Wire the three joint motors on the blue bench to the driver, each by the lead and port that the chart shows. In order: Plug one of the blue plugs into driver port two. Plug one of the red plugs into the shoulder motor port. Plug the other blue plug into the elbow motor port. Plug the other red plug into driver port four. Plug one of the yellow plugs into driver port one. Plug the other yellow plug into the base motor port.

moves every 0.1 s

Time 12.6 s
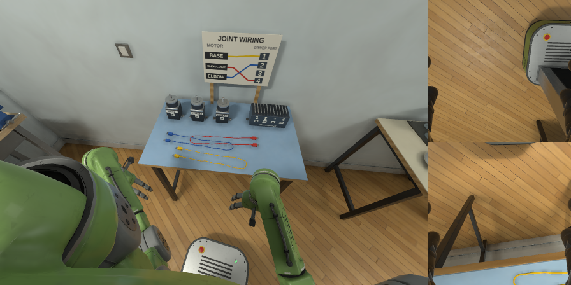C555 R538678294500600500403500526126t518426647i518574647m482574647r482426647e555631221 L412678314500600500597500474126t518574647i518426647m482426647r482574647e459627254

R500500499 L500500499
R500503499 L500502499
R500509499e500509500 L500509500e500509500
R500517500e500517500 L500517500e500517500
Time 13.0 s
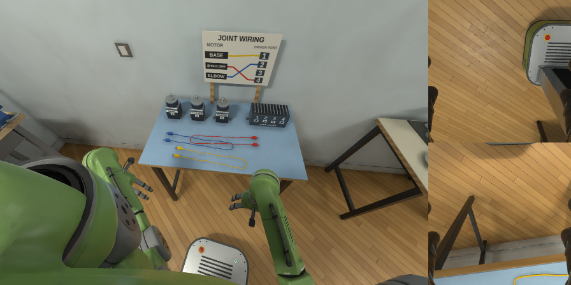C555 R537679294500600500403500526126t518426647i518574647m482574647r482426647e555630221 L412679314500600500597500474126t518574647i518426647m482426647r482574647e459626254

R501523500e500522500 L501523499e500522499
R501524500e500523500 L501524499e501523499
R500521499e500522500 L501521499e500522500
R500513499e500517500 L500513500e500517501
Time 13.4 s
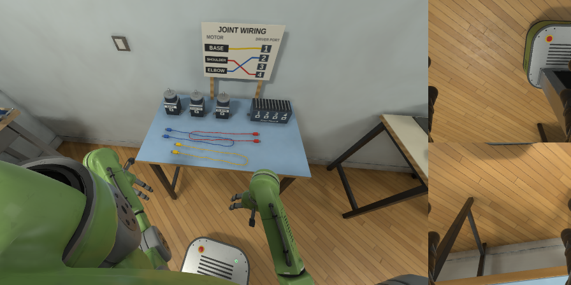C555 R537679294500600500403500526126t518426647i518574647m482574647r482426647e555630221 L412679314500600500597500474126t518574647i518426647m482426647r482574647e459626254

hold
L500500499
hold
hold
hold
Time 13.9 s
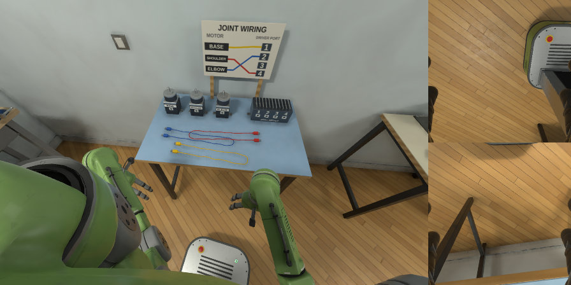C555 R538678294500600500403500526126t518426647i518574647m482574647r482426647e555631221 L412678314500600500597500474126t518574647i518426647m482426647r482574647e459627254

hold
Re500499500 Le499508501
hold
hold
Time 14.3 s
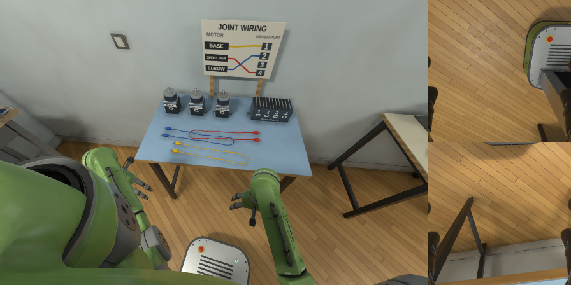C555 R538677294500600500403500526126t518426647i518574647m482574647r482426647e555630221 L412677314500600500597500474126t518574647i518426647m482426647r482574647e459628254

hold
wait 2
B501501501
B507505505
B516512511
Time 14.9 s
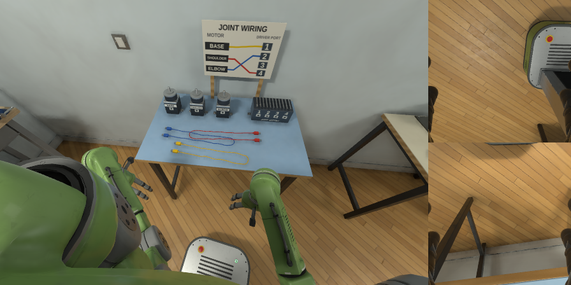C554 R537677295500600500403500526126t518426647i518574647m482574647r482426647e554630222 L412677314500600500597500474126t518574647i518426647m482426647r482574647e458628255

B526519518
B534525525
B541531530
B547536534
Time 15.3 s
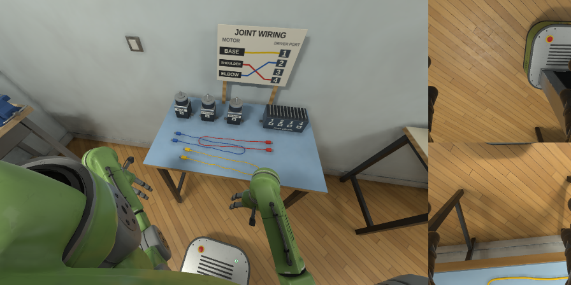C554 R537677295500600500403500526126t518426647i518574647m482574647r482426647e554630222 L411677314500600500597500474126t518574647i518426647m482426647r482574647e458629256

B551539537
B553541539
B554541540
B553540539
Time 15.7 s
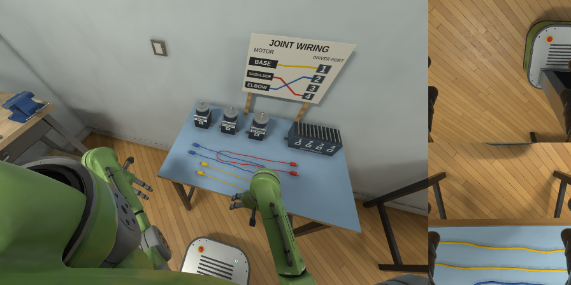C555 R537677294500600500403500526126t518426647i518574647m482574647r482426647e555630221 L412677314500600500597500474126t518574647i518426647m482426647r482574647e459628254

B550538537
B545534533
B539530529
B532524523
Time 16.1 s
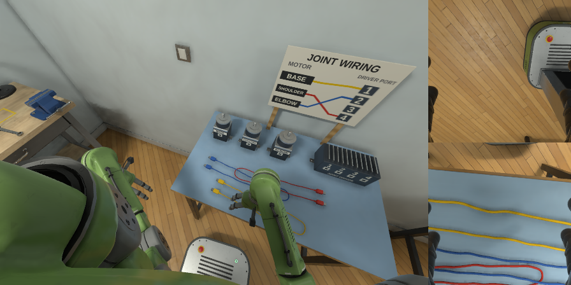C555 R538678293500600500403500526126t518426647i518574647m482574647r482426647e555630219 L412678313500600499597500474126t518574647i518426647m482426647r482574647e459628252

B524517517
B514510510
hold
hold
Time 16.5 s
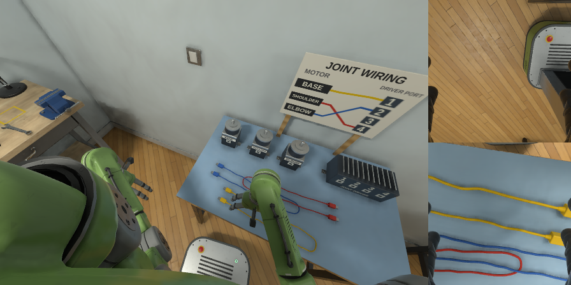C555 R538677293500600500403500526126t518426647i518574647m482574647r482426647e556630218 L412678312500600499597500474126t518574647i518426647m482426647r482574647e460628252

hold
hold
hold
hold
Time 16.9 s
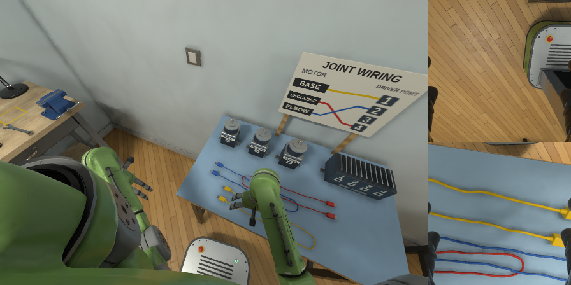C554 R537677295500600500403500526126t518426647i518574647m482574647r482426647e555630222 L412677314500600500597500474126t518574647i518426647m482426647r482574647e459628255

hold
hold
hold
R498500504500498500500t500501500i500499500m500499500r500501500
